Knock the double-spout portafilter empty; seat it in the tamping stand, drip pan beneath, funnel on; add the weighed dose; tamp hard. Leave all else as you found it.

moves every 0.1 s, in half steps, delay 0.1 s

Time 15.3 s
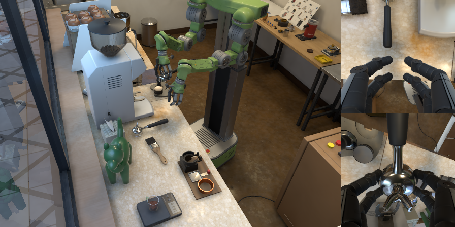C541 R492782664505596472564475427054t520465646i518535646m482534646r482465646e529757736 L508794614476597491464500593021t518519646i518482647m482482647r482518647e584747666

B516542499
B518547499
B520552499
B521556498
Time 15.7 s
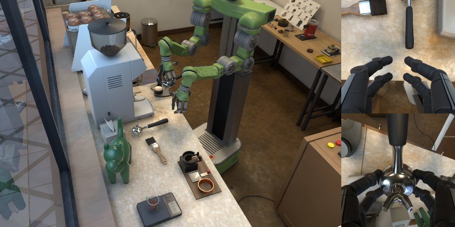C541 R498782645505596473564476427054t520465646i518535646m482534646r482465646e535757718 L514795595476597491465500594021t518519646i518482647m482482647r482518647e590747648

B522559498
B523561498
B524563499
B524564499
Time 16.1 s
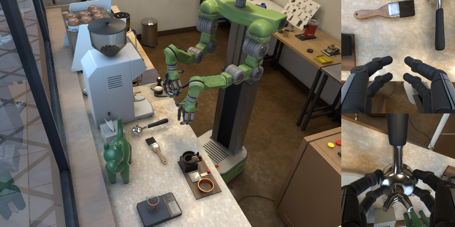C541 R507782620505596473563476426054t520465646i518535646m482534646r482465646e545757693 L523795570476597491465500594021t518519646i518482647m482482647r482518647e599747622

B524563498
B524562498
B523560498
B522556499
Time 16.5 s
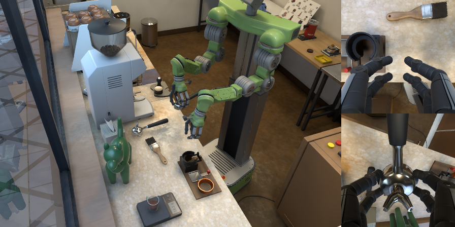C541 R517782592505596473563476426054t520465646i518535646m482534646r482465646e555757665 L532795542475597492466499594021t518519646i518482647m482482647r482518647e609747594

B520552499
B518547499
B516542498
B514536499
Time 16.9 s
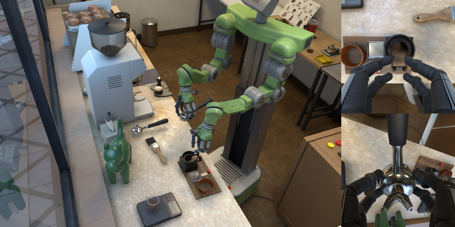C541 R525782568505596473563476426054t520465646i518535646m482534646r482465646e563757642 L540795518475597492466499594021t518519646i518482647m482482647r482518647e616747571

B511529499
B508522500
B505515500
B502507500
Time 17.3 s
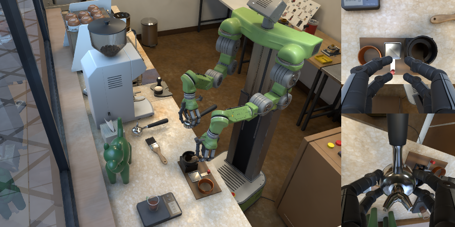C541 R530782555505596473562476425054t520465646i518535646m482534646r482465646e567757628 L544795505475597492466499594021t518519646i518482647m482482647r482518647e621747557

hold
hold
hold
hold
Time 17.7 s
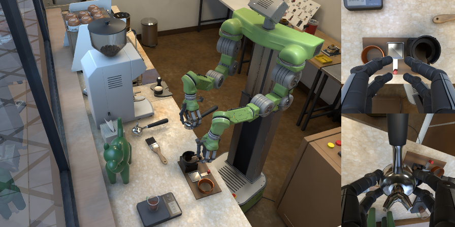C541 R530782554505596473562476426054t520465646i518535646m482534646r482465646e568757627 L545795504475597492466500594021t518519646i518482647m482482647r482518647e622747556

hold
Ri501455480m501456481r501544482
Ri501455480m501456481r501544482 L504498501
Ri501455480m501456481r501544482
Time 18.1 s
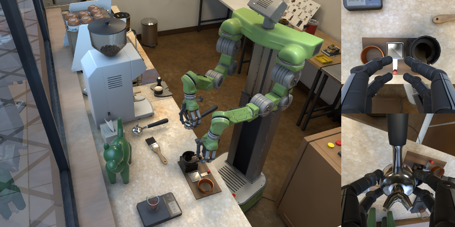C541 R530782554505596473562476426054t520465646i518535646m482534646r482465646e568757626 L545795504475597492466499594021t518519646i518482647m482482647r482518647e621747555

Ri501455481m501456482r501544483
Ri501455481m501456482r501544483
Ri501455480m501456481r501544482 L521518508504498491500e497508497
Ri501455480m501456481r501544482 L549544512508498478500
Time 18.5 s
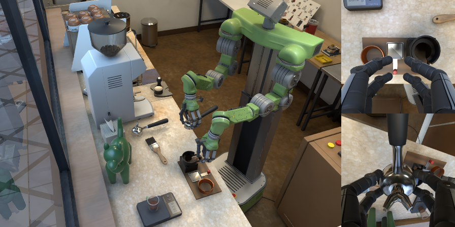C541 R530782554505596473562476426054t520465646i518535646m482534646r482465646e568757626 L545795504475597492466500594021t518519646i518482647m482482647r482518647e622747555

Ri501455480m501456481r501544482 L565560516511498470500
Ri501455481m501456482r501544483 L562566517509496469500
Ri501455481m501456482r501544483 L544576513506498479500
Ri501455480m501456481r501544482 L523582507504500489500t500499500i500502500m500502500r500498500
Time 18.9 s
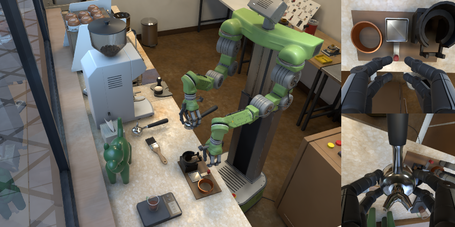C541 R530782554505596473562476426054t520465646i518535646m482534646r482465646e568757626 L557807507495600498464500593021t518519646i518482647m482482647r482518647e622749555

Ri501455480m501456481r501544482 L511570504t500495500i500505500m500505500r500495500
Ri501455480m501456481r501544482 L503548503r500494500
Ri501455481m501456482r501544483 L501524503t500495500i500506500m500506500r500494500
Ri501455481m502456482r502544483 L501508503t500498500i500499500m500506500r500494500
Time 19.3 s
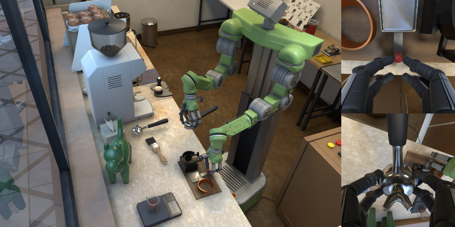C541 R530782554505596473562476426054t520465646i518535646m482534646r482465646e568757626 L560822508500600500464500593014t518515647i518485647m482485647r482515647e622755555

Ri502455480m502456481r502544482 Lt500501500m500506500r500494500
Ri502455480m502456481r502544482 Lt500501500i500499499m500506500r500494500
Ri502455480m502456481r502544482 Lm500506500r500494500
Ri502455481m502456482r502544483 Lt500495498i500508497m500506497r500494497
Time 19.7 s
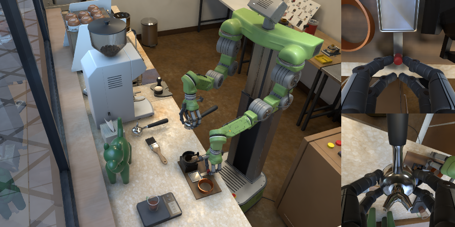C541 R530782554505596473562476426054t520465646i518535646m482534646r482465646e568757626 L560824508500600500464500593015t518515647i518484647m482492647r482508647e622755555

Ri502455481m502456482r502544483 Lt500489496i500516494m500512493r500488493
Ri502455480m502456481r502544482 Lt500484494i500522491m500519489r500481489
Ri502455480m502456481r502544482 Lm500518490r500482490
Ri502455480m502456481r502544482
Ri502455480m502456481r502544482
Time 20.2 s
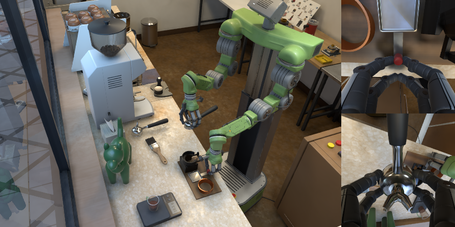C541 R530782554505596473562476426054t520465646i518535646m482534646r482465646e568757626 L560824508500600500464500593010t518512646i518487646m482495645r482505646e622755555

Ri502455481m502456482r502544483
Ri502455481m502456482r502544483 L504496501
Ri502455480m502456481r502544482 L503496503
Ri502455480m502456481r502544482 L503496503
Ri502455480m502456481r502544482 L503498503
Ri502455480m502456481r502544482
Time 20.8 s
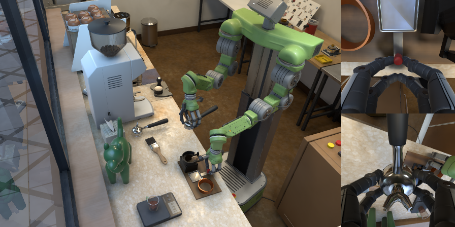C541 R530782554505596473562476426054t520465646i518535646m482534646r482465646e568757626 L560823508500600500464500593010t518512646i518487646m482495645r482505646e622755555

Ri502455480m502456481r502544482
R503496503497500497500i502455480m502456481r502544482 L509498505
R504494506489500489500i502455480m502456481r502544482e497498501 L532498512e522518515
R505492508479500481500i502455480m502456481r502544482 L551496519500502500500
R505492510475500480500i502455480m502456481r502544482 L557494524
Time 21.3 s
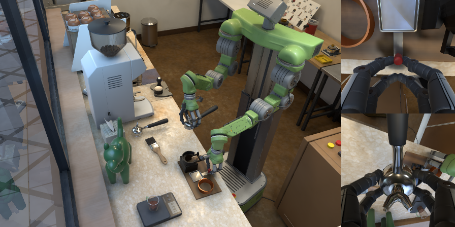C541 R530782554510594467561469427054t520465646i518535646m482534646r482465646e568759629 L565823510500600500464500593010t518512646i518487646m482495645r482505646e627758559

R505492510475500480500i502455480m502456481r502544482 L559494524498502499500
R505496510475500480500i502455481m502457482r502544483 L560498523500502500500
R505496508476500478500i502455481m502457482r502544483 L548500527500502500500
R504496506476500478500i502455481m502457482r502544483 L517500539501502498500
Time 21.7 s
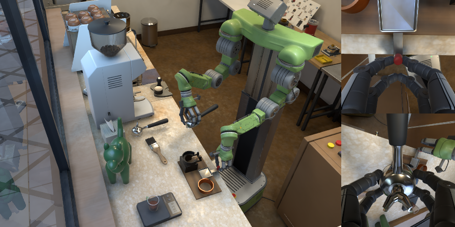C541 R532781555522585452555449434054t520465646i518535646m482534646r482465646e568761634 L576822514499600500466500594010t518512646i518487646m482495645r482505646e635761564

R504494506475500480500t498532490i502455481m502457482r502544483 L490500550
R505496508477500481500i502455481m502457482r502544483 L480498554
R505496508478500479500i502455481m502457482r502544483 L481498557
R505496508476500478500i502455481m502457482r502544483 L483498556
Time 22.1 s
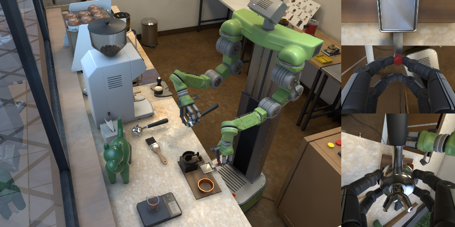C541 R533780556534571438546430445054t520464646i518535646m482534646r482465646e568765639 L576823524500600500467500594010t518512646i518487646m482495645r482505646e639763569

R505496508475500480500i502455480m502457481r502544482 L483498549
R508496507475500480500i502455481m502457482r502544483 L486498531
R508496507477500481500i502455480m502457482r502544482 L482500513
R506496507477500481500i502455480m502457482r502545482 L465500495
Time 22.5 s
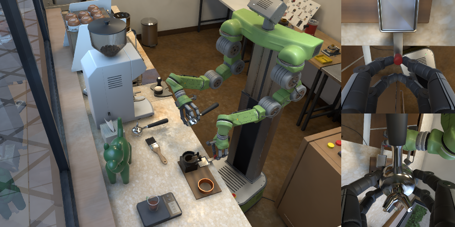C541 R534779557544549425532413462054t520464646i518535646m482533646r482465646e570769643 L571823534500600500467500594010t518512646i518487646m482495645r482505646e638763571

R505498504476500478500i502455480m502457482r502545482 L449498483
R505498504476500478500i502455480m502457482r502545482 L444498479
R506498507476500478500i502456480m502457482r502545482 L446498480
R508496507477500481500i502456480m502457482r502545482 L455500483
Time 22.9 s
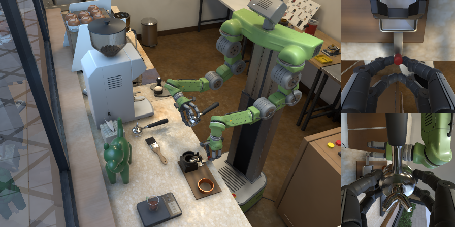C541 R535778557550530418520405477054t520464646i518534646m482533646r482465646e571772645 L562823531501600500466500594010t518512646i518487646m482495645r482505646e630763566

R509496505477500481500i502456481m502457482r502545482 L466500487t500491496i500514494m500511494r500489494
R511496506475500480500i502456481m502457482r502545482 L483498494t500498499i500503499m500503499r500497499
R509496505479500481500i502456481m502457482r502545482 Lt500501500i500499500m500499500r500501500
R506496502489500489500i502456481m502457482r502545482 Lt500501500i500499500m500499500r500501500
